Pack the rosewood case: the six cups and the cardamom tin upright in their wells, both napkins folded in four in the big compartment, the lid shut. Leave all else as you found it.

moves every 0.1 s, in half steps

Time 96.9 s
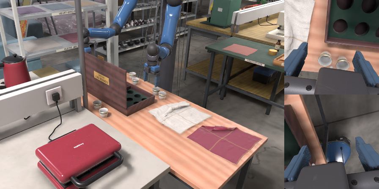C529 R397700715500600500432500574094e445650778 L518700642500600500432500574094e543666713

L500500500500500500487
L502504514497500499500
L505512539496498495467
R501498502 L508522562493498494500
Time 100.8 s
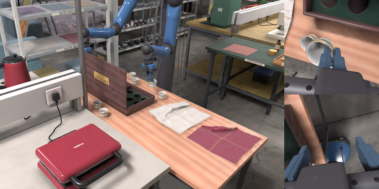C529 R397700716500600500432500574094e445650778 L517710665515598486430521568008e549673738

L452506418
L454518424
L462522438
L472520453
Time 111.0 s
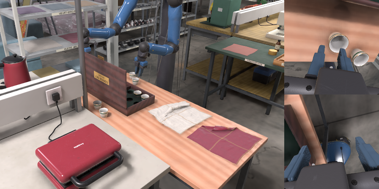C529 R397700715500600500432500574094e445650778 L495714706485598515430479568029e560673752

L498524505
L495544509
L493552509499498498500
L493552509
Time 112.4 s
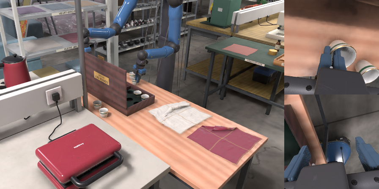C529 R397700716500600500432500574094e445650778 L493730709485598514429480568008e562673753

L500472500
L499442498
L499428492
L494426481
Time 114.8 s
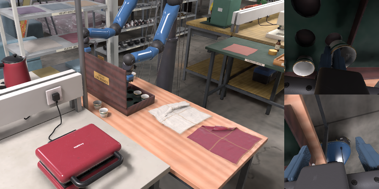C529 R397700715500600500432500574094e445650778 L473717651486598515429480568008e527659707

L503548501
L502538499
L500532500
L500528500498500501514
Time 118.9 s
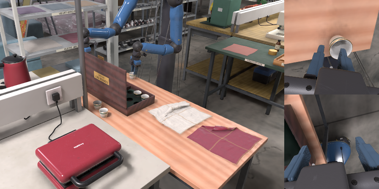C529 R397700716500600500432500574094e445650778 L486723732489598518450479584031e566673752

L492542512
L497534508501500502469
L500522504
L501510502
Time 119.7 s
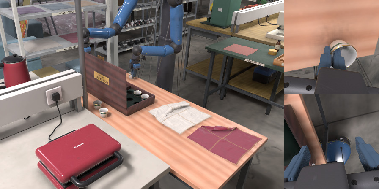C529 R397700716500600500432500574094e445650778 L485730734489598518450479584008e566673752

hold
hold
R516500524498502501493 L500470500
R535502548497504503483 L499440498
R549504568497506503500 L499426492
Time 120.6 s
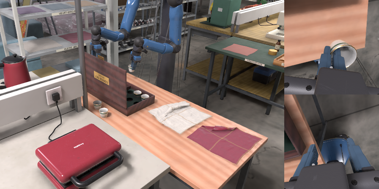C529 R413701738495600496437500578058e462667801 L484710724480597515458478588007e563673752

R556506581499506503491 L491478404487520516500
R556506581497506503500 L494488399488520507500
R557506583497508503490 L495496396488520498500
R557506583497508503500 L497500396489520494500
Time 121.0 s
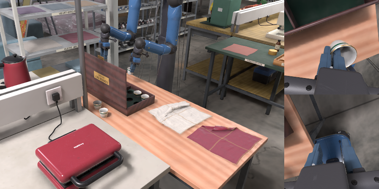C529 R426702756492599494441500581039e476673819 L482707702476597510473484595007e554673746

R559504582497506503491 L497504396491520493500
R559504582498506505500 L497510398494520491500
R558504580498506505500 L499514401498522490500
R556506581499506503500 L501518407507520484500
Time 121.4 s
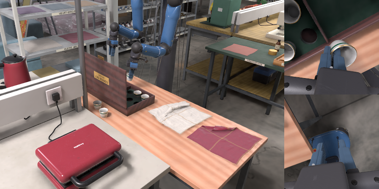C529 R439703774488599492445500584030e491672839 L482709679483598510488488599007e542671732

R555506577499506503500 L500522416513518480500
R545504564497506503500 L501522433514514481500
R532502547 L501518450509512485500
R518500527 L500508474505506491500
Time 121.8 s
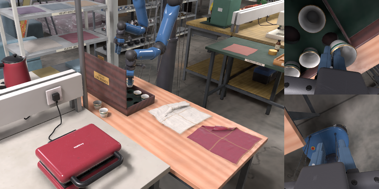C529 R449703788485598491448500586030e504666855 L482714664498598520498480598007e531664715

hold
hold
L501500502
L502504499
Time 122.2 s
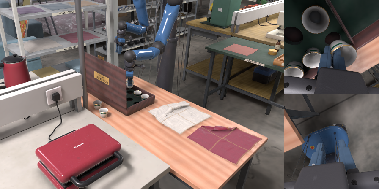C529 R449703790486599491448500586030e505665856 L482714663500598521498479598007e530663714

L504524500
R502500499 L507544501
L506548500
R500500500 L502540499
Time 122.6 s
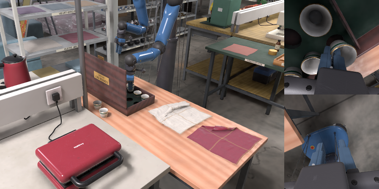C529 R450703790486599491448500586030e505665857 L483722663500598521498479598007e531664714

L500534500
L500528500498500501515
L500518500
hold
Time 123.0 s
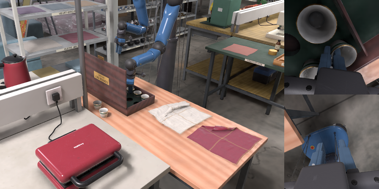C529 R449704790486599491448500586030e505665856 L483728663500598521498479598007e531664714

L498502501
hold
hold
hold
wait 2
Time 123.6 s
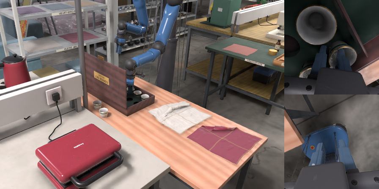C529 R449704790486599491448500586030e505665856 L483729663500598521498479598022e531664714

L501470493
L506442483
L523436467
L546444453
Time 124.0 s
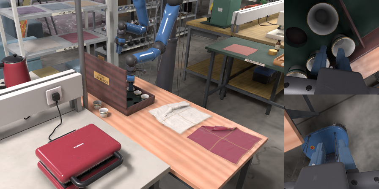C529 R449704790486599491448500586030e505665856 L484721660499598520498480598022e531663712

L563456442502500499500
L572468434
L578478432
L578482432
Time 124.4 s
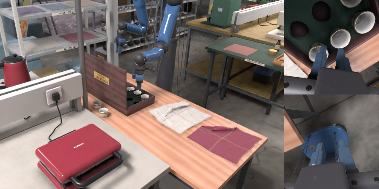C529 R450703789486599491448500586030e505665856 L501711645499598521498479598022e535660704

L576482432
L571480435
L560482445
L546486460
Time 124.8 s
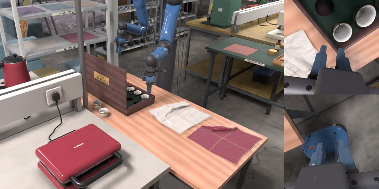C529 R450703789486599491448500586030e505665856 L516707631499598521498479598022e539655694

L526492479
L506496493
hold
hold
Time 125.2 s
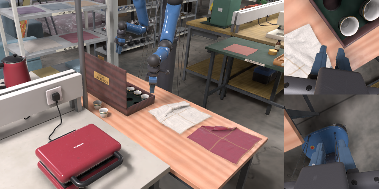C529 R450703789486599491448500586030e505665856 L519706628500598521498479598022e540653692

hold
hold
B499502502
B497508507
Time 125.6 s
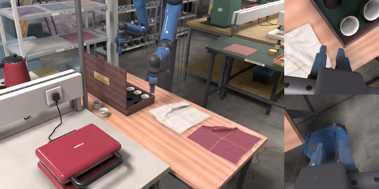C529 R450704789486599491448500585030e505665856 L520706628500598521498479598022e541653692

B493517514
B489526521
B486533526
B485538530
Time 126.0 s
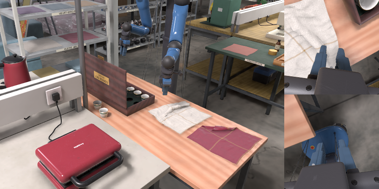C529 R463704778487599490442501581030e512665850 L544706622499598521491479597022e557653688

B484539532
B484538532
B484536530
B486531527
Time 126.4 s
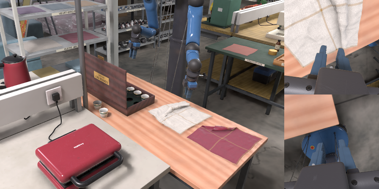C529 R483703764487599489434500576030e524665840 L579706616496598521482479596022e585653684

B489525522
B493517515
B497509507
B502503503
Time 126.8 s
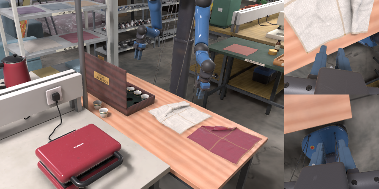C529 R491703759487598488432500573030e531665836 L593706615495598521478479595022e599653683

B508504505
B514508510
B520513515
B526518519
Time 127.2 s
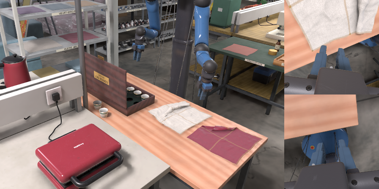C529 R490704749489599487429501570030e529665829 L596705609495598520475479594022e601653677

B531521522
L504504494 B534523525
B535524526
B535524526
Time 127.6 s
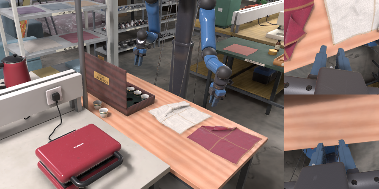C529 R493704727489599487424500566030e526665808 L609706594493598520468479592022e609653662

B535522526
B533521524
B529519522
B524516518
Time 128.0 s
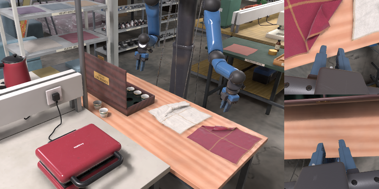C529 R498704701490599486419500559030e524665787 L624707578492598520461479589022e618653648

B519512514
B513508509
B506504505
hold
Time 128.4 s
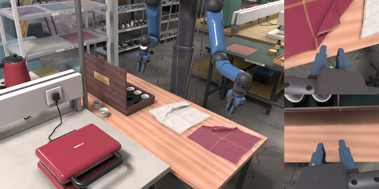C529 R500704694490599486418500557030e523665778 L629707574491598519459479588022e622653642

hold
hold
hold
hold
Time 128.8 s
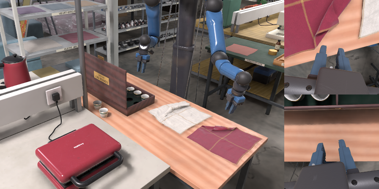C529 R500703695491599486418500557030e523665778 L629706575491598519459479589022e622653643

hold
hold
hold
hold
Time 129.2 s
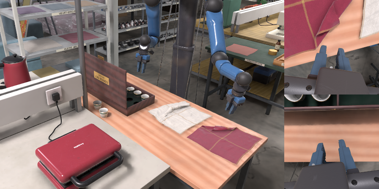C529 R500704694491599486418500557030e523665778 L629706575491598519459479589022e622653642

R501506502e500506500 L501506502e500506500
R500522500e500522500 L500522500e500522500
R499536498e500536500 L500538500e500536500
R499544498e500540500 L499544498e500542500
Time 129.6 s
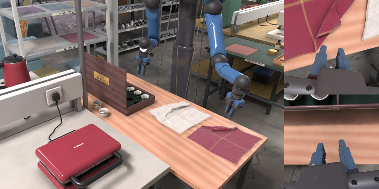C529 R500710694491599486418500557030e523670778 L629712575491598519459479589022e622658643

R500542500e500540500 L500542500e500540500
R501532502e500540500 L500532500e500540500
R501516502e499524498 L501514502e500524500
L500502500
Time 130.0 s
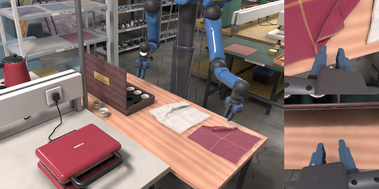C529 R500715694491599486418500557030e523677778 L629718575491598519459479589022e622665642

hold
hold
R500500500
R497500499 L498498501
R478496487496500502500 L478490505491504499500
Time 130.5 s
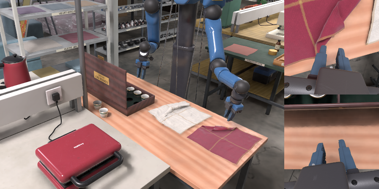C529 R500715694491599486418500557030e523677778 L629718575491598519459479589022e622665642

R451492470493500505500 L449480508478512500504
R427488458492500507500 L425470513470516501500
R410486454490500508500 L410462513466520501507
R400486456489500509500 L405458515467520503500
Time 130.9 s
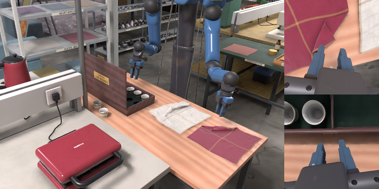C529 R485713686486597480418500557030e527681766 L614712577492600499469498595029e615674655

R398486461489500509500 L403458516471520503500
R396486473490500508500 L404458518479520502500
R396488484494500507500 L404458519484520504505
R395492495500502506500 L402460520486520503500
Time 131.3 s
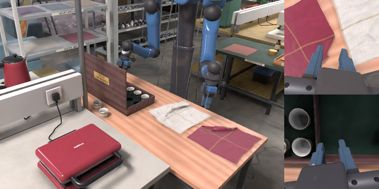C529 R462710680481595473418500557030e523684751 L593702581489598483484515597034e609678663

R395494508503502503500 L402460520488522503500
R396496521507500501500 L402458520488522503500
R397496529507500501500 L405456521486520503504
R400496534507502501500 L405456521486520503500
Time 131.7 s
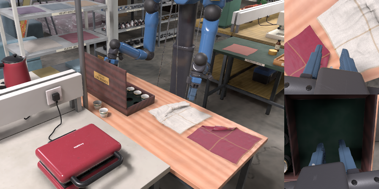C529 R439709684480595477418497557030e511685739 L571693586484595475499525597038e602678665

R401498538507502501500 L404458519486520503503
R402498540507502501500 L402458520486520503500
R403498542507502501500 L403458522488520503500
R403498542509500501500 L403458522488520503500
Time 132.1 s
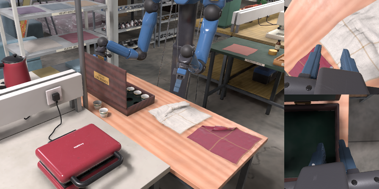C529 R419709691480596481419494558030e496683733 L552685590478593469512534593041e594676665

R402498540509500501500 L402456520486520503505
R404498539508502503500 L402456520486520503500
R404498539508502503500 L403456522486520503500
R403498542507502501500 L406458523486520503500
